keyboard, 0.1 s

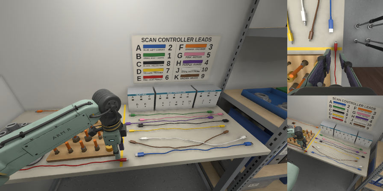R -107 435 293, 3 100 1, 10 0 -100, 26. Base. Camera 491, 0 49 87, 100 0 0

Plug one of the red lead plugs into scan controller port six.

> d1 f8 s1 e1 x4
